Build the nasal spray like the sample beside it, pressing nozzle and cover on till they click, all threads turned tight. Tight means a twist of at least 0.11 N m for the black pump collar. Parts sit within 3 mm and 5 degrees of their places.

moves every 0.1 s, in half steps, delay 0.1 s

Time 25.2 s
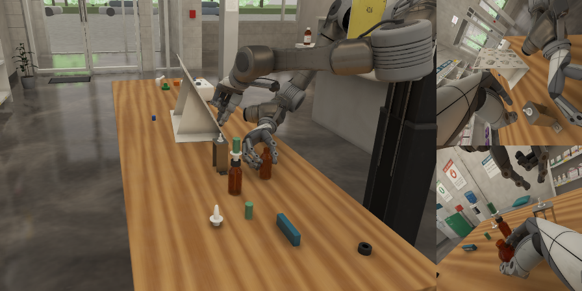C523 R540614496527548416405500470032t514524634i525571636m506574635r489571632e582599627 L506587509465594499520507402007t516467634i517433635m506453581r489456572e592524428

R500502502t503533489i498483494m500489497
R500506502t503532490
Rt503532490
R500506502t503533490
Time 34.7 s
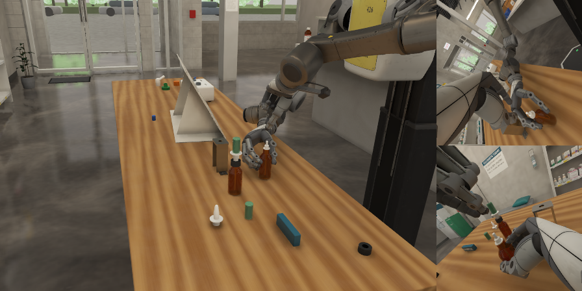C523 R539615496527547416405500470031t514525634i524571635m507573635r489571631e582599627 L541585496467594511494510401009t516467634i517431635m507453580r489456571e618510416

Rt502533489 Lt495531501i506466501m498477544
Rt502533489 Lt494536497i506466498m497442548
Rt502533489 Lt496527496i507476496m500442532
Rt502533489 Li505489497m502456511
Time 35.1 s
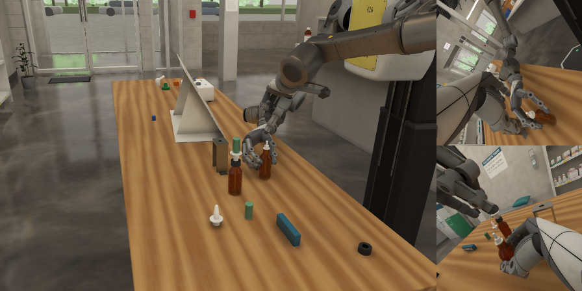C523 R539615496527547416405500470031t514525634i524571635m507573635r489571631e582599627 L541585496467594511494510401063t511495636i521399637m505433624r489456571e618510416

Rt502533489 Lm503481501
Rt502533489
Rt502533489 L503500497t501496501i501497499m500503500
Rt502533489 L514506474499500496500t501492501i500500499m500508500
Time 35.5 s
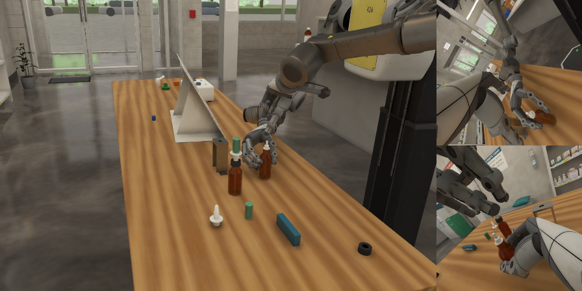C523 R539615496527547416405500470031t514525634i524571635m507573635r489571631e582599627 L541585496467594511494510401103t509510633i525392636m507388636r489456571e618510416

R502506501t502533489 L526512447499498494500t502489501i500504499m500511500
Rt502533489 L536518424496498493500t502489500i500506499m500511500e538474495
Rt502533489 L541522410495498489500t502490500m500511500
Rt502533489 L540522406497498488500t502490500i500505499m500511500
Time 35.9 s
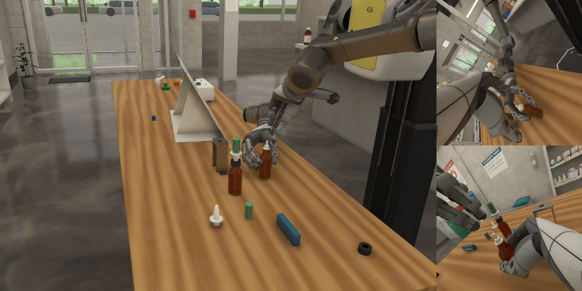C523 R540615496527548416405500470031t514525634i524571635m507573635r489571631e582599627 L546588485471595510495509400084t511499634i525398636m507399636r489456571e625506415

Rt502533489 L541524404497498488500t502490500i500507500m500511500
Rt502533489 L541526404495498489500t502490500i500510500m500511500
Rt502533489i499484495 L543526404495498487500t502490500i500511500m500511500
Rt502533489 L543526404495498487500t501492500i500511500m500505500
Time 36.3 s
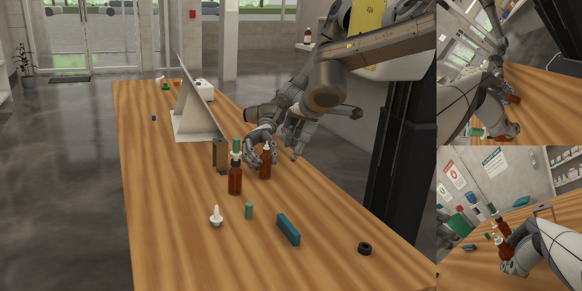C523 R539615496527548416405500470031t514525634i524571635m507573635r489571631e582599627 L555594464478597508497507400061t512486634i525406636m507413636r489456571e633502415

Rt502533489 L542526406495498487500t500498500i500511500m500504500
Rt502533489 L542526406495496489500t500498500i500505500
Rt502533489 L542526406495498489500t500502500i500501500m500501500
Rt502533489 L542528406495498487500t500496499i500501499m500503499r500500499e496508499
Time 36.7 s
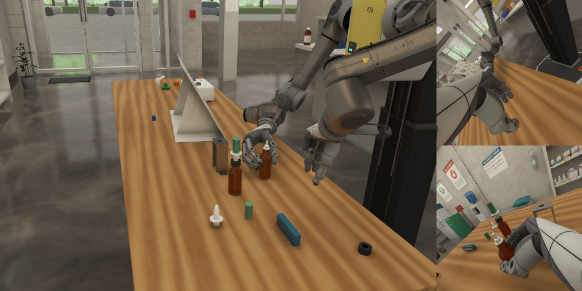C523 R539615496527548416405500470031t514525634i526571635m507573635r489571631e582599627 L564599442486599505500505400045t513480634i525418636m507420636r489456571e638501414

Rt502533489 L542530406495498487500t500499500i500502500m500500499r500501500
Rt502533489 L540532408495498489500i500501500m500501500r500501500
Rt502533489 L539534413495498489500t500497500i500502500m500501500r500500498
Rt502533489 L531530429494498491500t500499500i501500500m500499500r500499500
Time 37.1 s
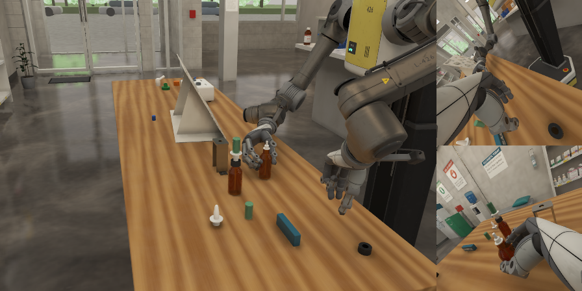C523 R539615496527548416405500470031t514525634i526571635m507573635r489571631e582599627 L573606422495600503502503400042t514479634i525419635m507421635r489457571e637503414

Rt502533489r501495499 L522526452494498493500i500501500m500499500
Rt502533489 L513514476r500500502
Rt502533489
Rt502533489
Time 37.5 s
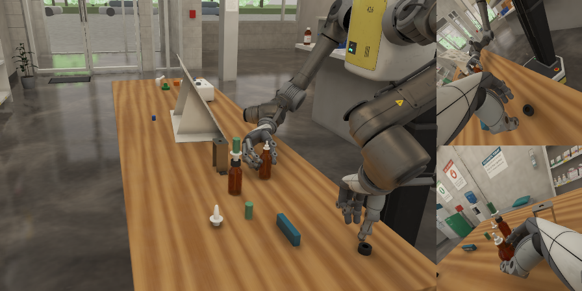C523 R539615496527548416405500470031t514525634i526571635m507573635r490571631e582599627 L578612410500600500503500400041t514477634i525420635m507420635r489456571e636508414

Rt502533489
Rt502533489
Rt502533489
Rt502533489 L507510503
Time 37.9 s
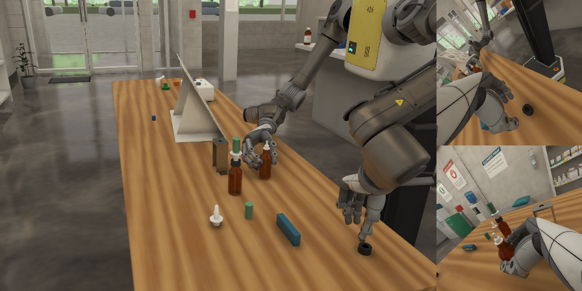C523 R539615496527548416405500470031t514525634i526571635m507573635r490571631e582599627 L578612410500600500503500400041t514478634i525420635m507420635r489457572e636508414

Rt502533489i497484495 L517530502
Rt502533489 L525542502501502498500
Rt503533489 L525542502
Rt503533489 L517534502500500500500
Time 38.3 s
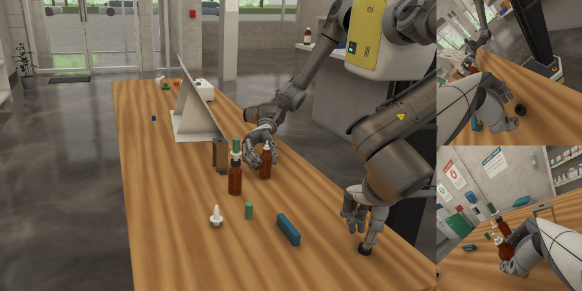C523 R540615496527548416405500470031t514525634i525571635m507573635r490571631e582599627 L582619410501600500502500400041t514478634i525420635m507420635r489457572e636511414

Rt503533489 L511524502
Rt503533489 L507514503
Rt503533489
Rt503533489
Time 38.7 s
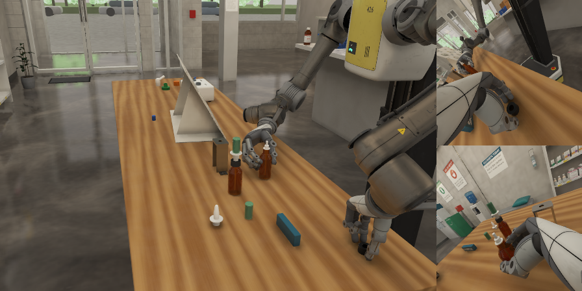C523 R539615496527548416405500470031t514525634i525571635m507573635r490571631e582599627 L584624410500600500503500400041t514478634i525420635m507420635r489457572e636514414

Rt503533489 Lt500499500i500502500m500501500
Rt503533489 Lt501496500i500505500m500505500
Rt503533489
Rt503533489 L500498502t501496500i500505500m500505500
Rt503533489 Lt501497500i500505500m500505500
